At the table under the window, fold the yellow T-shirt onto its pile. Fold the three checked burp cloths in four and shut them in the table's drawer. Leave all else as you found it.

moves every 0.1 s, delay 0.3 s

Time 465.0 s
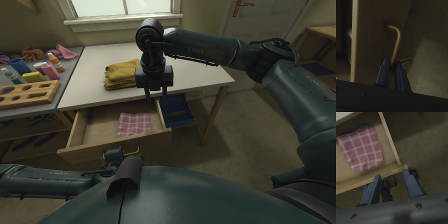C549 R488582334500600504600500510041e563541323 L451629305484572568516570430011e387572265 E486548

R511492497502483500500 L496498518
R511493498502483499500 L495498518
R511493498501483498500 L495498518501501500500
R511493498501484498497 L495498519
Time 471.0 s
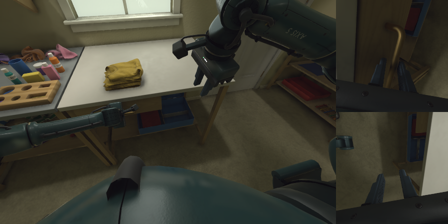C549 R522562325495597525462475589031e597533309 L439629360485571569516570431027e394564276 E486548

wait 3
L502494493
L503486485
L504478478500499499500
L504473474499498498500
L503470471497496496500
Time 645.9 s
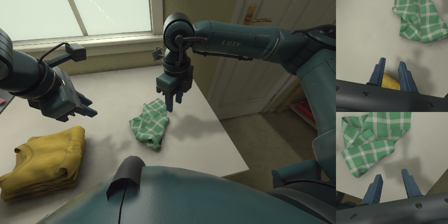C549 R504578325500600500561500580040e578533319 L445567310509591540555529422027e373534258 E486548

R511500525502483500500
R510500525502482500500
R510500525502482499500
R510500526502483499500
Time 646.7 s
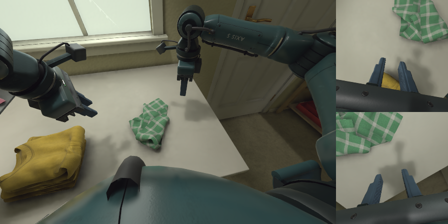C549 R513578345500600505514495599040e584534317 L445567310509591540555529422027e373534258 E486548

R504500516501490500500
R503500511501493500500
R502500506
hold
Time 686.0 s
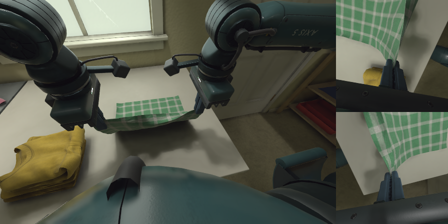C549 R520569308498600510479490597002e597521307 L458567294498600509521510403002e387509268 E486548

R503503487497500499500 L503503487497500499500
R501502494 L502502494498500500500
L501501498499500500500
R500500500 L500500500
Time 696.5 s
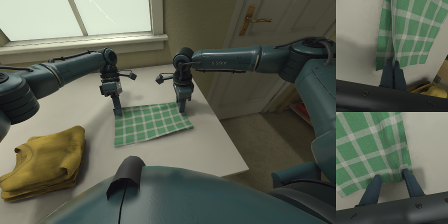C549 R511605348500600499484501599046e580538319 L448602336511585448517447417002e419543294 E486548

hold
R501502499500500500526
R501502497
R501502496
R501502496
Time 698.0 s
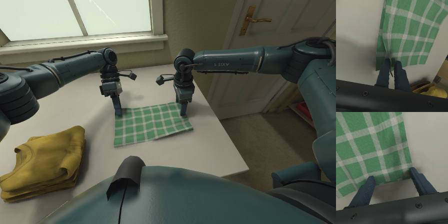C549 R512605347500600501484499599072e581538318 L448602336511585448517447417015e419543294 E486548

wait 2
L499500505
L497500510501499501500
L496500517503499501500
L495499521505500502500
L496497518506499502500
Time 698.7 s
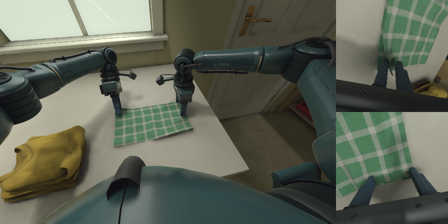C549 R512605347500600501484499599072e581538318 L448602337511585448518447417016e420543295 E486548

R501502499 L498495512507498503500
L500491507509497504500
L502486503510496504500
L502482499509495504500
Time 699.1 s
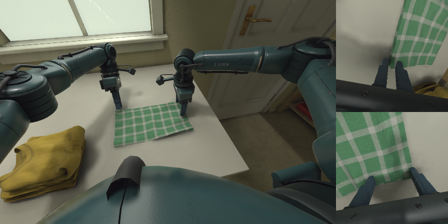C549 R512605347500600501484499599072e581538318 L446601345510589455520454414016e427543296 E486548

L502482496508496503500
L503485495506497502500e482482493
L502489496504498502500
L502494498502499501500
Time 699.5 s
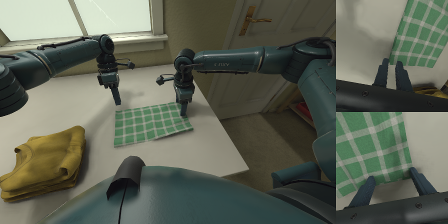C549 R512605347500600501484499599072e581538318 L447595345507594467528467410016e417537294 E486548

hold
L500500500
hold
L500500500500499500530
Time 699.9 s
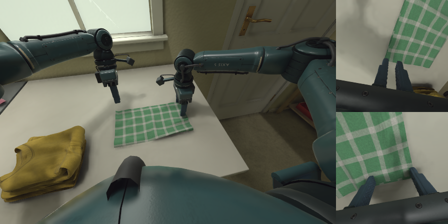C549 R512605347500600501484499599072e581538318 L448591344505596473531473409016e412531292 E486548

R500499500 L502497498502497501500
R500495500500501500500 L504493496505494502500
R500490500500502500500 L507489493508491503500
R500486500 L508488492510489504500
R499486500500502500500 L510489491510488505500
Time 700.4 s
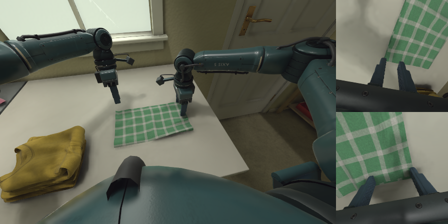C549 R512605347500600501484499599072e581537318 L448590343505597476535476409034e409530290 E486548

R499488501500503500500 L511492490510488504500
R499490502500507500500 L513496490510488502500
R498491502501512500500 L513499490509488501500
R498492502501516501500 L515500490507488500500e497489495
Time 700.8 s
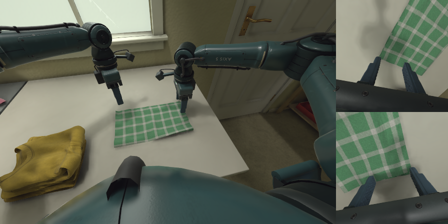C549 R512600347500600501487499599072e581536318 L452586340502599490549490413046e404525287 E486548

R498493503501517501500 L516500490507488500500e499489496
R498493505501517501500 L517499490507488500500
R498493505501517501500 L518500490507488500500
R498493505501517501500 L519500490507488500500
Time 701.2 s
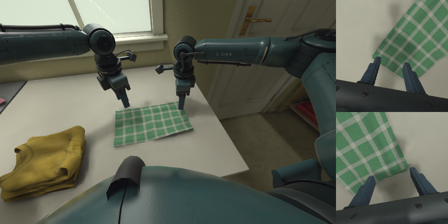C549 R511595348499600502509498600072e581534318 L458585335501600505565503424046e401519284 E486548

R498494505501517501500 L520500490508489500500
R497494505501516501500 L520499490508489500500
R498495505501516500500 L521500490507488500500
R498496505502517500500 L522500491507488500500
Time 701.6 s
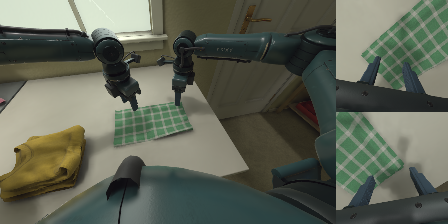C549 R510593350498600503530497595072e581533318 L465585331500599514576509436046e402517284 E486548

R498497504502517501500 L523500492508488500500
R498498503501517501500 L523499492508488500500e522489506
R499499503501517501500 L523499493508488499500e524490506
R499500502502516501500 L523500493507487498500e523493506
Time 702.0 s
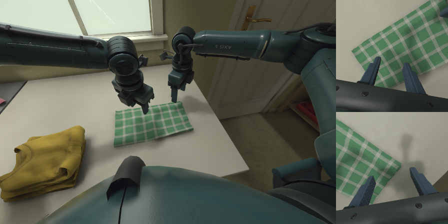C549 R509591352499600506553496585072e579532319 L474585327496597525586516451046e408513286 E486548

R499501502502516502500 L524502493505486496500e523498507
R499503502502516503500 L527504494505485494500e526501508
R499505501502516503500 L528506495505485494500e527502508
R499507501502516503500 L530508496505485494500
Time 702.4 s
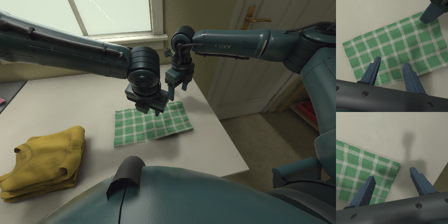C549 R508590353498600508572495569072e579531319 L484585324493594535593519470046e418510288 E486548

R498508501502516502500 L530509496505485494500
R498509501502516502500e500500500 L531510497505485494500
R498510500503516503500 L532511498505485494500
R499509501503515503500 L530511498504486495500
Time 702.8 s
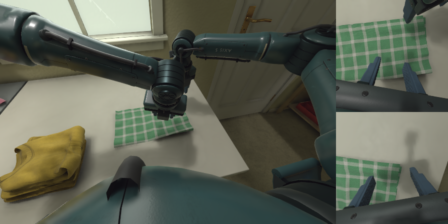C549 R508593354496599512587497550072e580532318 L496588322492591540599512492046e429511292 E486548

R500509500501513502500 L526510498504488495500
R499507501501509501500 L520507499503491496500
R499505500501506501500 L514505499502494498500e517502499
R500503500 L508502500501497499500
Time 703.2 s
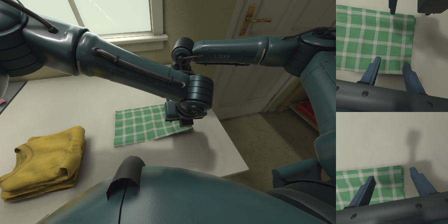C549 R507597354496599516596499529072e580533318 L509593321490589544599504514046e443515294 E486548

R501501500500501500500
hold
hold
hold
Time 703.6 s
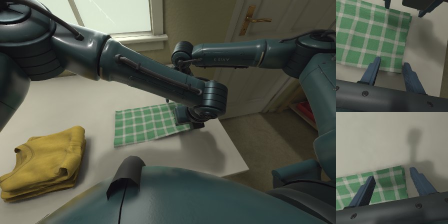C549 R507599354496598517598500522072e580534319 L514594320490588545598500522046e451516294 E486548

R500501500500500500493 L500503500
R500504499 L500506500
R500506499500500500493 L500510500
R500507498 L500512500
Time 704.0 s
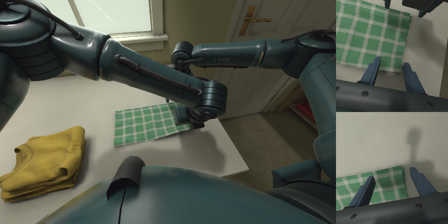C549 R507599354496598517598500521071e580534319 L514594320490589545598500521046e451516294 E486548

R499508498500500500493 L500512500501500500500
R499508498 L500512500
R500507499500500500492 L500511500
R500506499 L500509500e500510502
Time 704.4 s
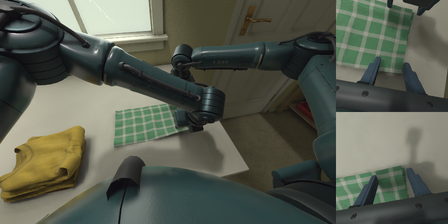C549 R507601353496598517598500521056e580535319 L514598320490588545598500521046e451519294 E486548

R500504499 L500507500e497513503
R500503499 L500506500e496512503
Le497508502
hold
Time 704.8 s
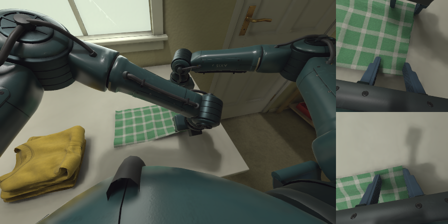C549 R507604353496598517598500521045e580537319 L514603320490588546598500521046e452522295 E486548

hold
hold
R500500501
R500502501 L500502501
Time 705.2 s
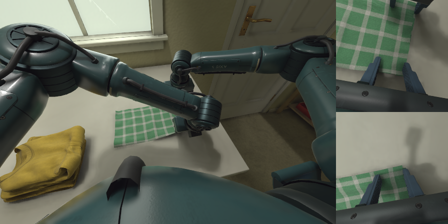C549 R507604353497598517598500521045e580537319 L514604320490588546598500521046e451526296 E486548

R499504500 L500503501
R500504500 L500503501
R500505501 L500503501
hold
hold
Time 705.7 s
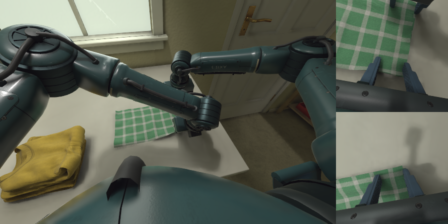C549 R507605353496598517598500521045e579537319 L514604321490588546598500521046e451526296 E486548

hold
R500504500500500500493 L500503501500501500493
hold
R501504500500500500493
L499503500499500501493
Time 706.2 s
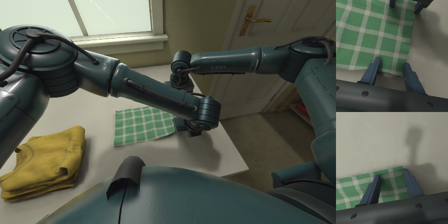C549 R507605353496598517598500521045e579538319 L514605321490588546598500522046e451526296 E486548

R501504501500501500493
L499503500499500500493
R500504500500500500493
L499503500500500500493
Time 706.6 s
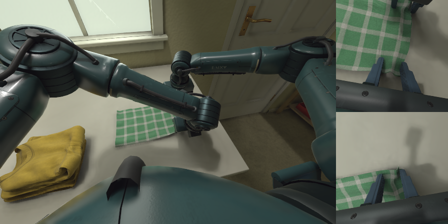C549 R507605353496598517598500521029e580538319 L514604321490588547598500521032e451526296 E486548

R500504500500500500493
L499504500499500501493
R500504501499500500495
L500504500499500501495
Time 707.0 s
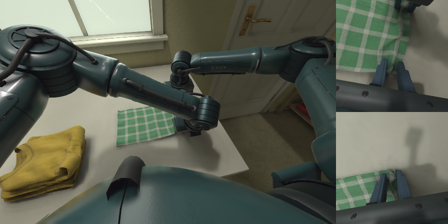C549 R507605353496598518598500521020e580538319 L514604321491588547598499521019e450526296 E486548

R501504501500500500497
L500504499499500500497
R501504501500500500497
L500504499
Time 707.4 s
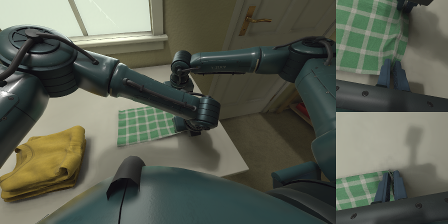C549 R507605353496598517598500521006e579538319 L514604322490588547598500521007e451526296 E486548

R501504501
L500504499499500500497
hold
hold
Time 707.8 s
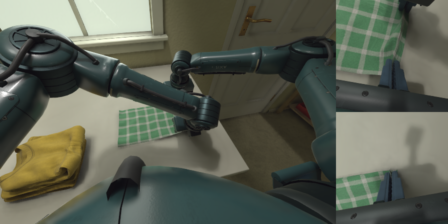C549 R507605353496598517598500521003e580538319 L514604322490588547598500521003e451526296 E486548

hold
hold
hold
L500505500
hold
L500504499
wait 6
R500500501 L500501499
R499496501 L499497499498501500500
R497491501 L497491499
R496485500 L497485498498500500500
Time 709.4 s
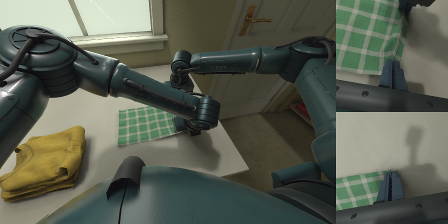C549 R507605353496598517598500521003e580538319 L514604322490588547598500521003e451526296 E486548

R496483500 L497483498498500500500
R497484501 L497483499498500500500
R497486500 L496486499498500500500
R497488500 L497488498
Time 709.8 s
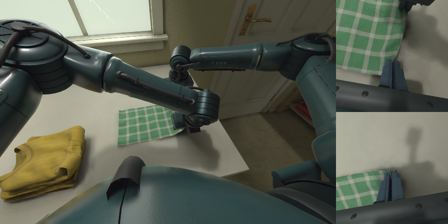C549 R506600353496598517598500521003e579536319 L513600321491589545598500521003e449524296 E486548

R498490500 L498490499499500500500
R498493501 L499493500
hold
L500500499
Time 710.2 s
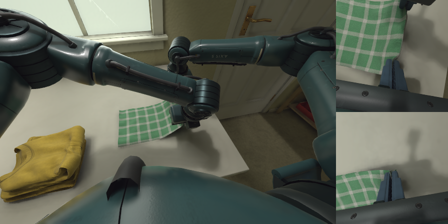C549 R505594353496598517598500521003e578533319 L511594320491590543598500521003e446521296 E486548

R500500500 L500500499
hold
R500499500 L500499499
R498495499500500499500 L498495499
R495490498501500498500 L495489498500500499500
R490486496501500497500 L491484497500500497500e485488497
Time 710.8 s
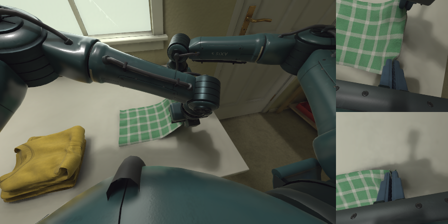C549 R504593352496598517598500521003e578533319 L511593320491590543598500521003e445520295 E486548

R487484494501500497500 L487482496500500497500
R484485494501500497500 L485484495501500496500
R481488494502501497500 L482488495501500496500
R478491494502501497500 L480491495501501496500
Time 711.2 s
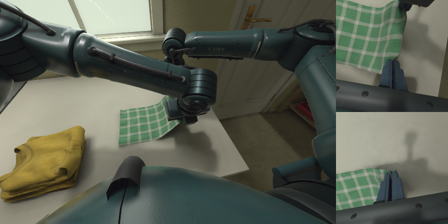C549 R501588351499598518598497521003e575530320 L509588320493590543598498520003e441518295 E486548

R477493495502500496500 L478493495501501496500
R477496495502500496500 L478495495501501495500
R477499495502500496500 L478498495501501494500
R477502495503500495500 L477502495501501494500
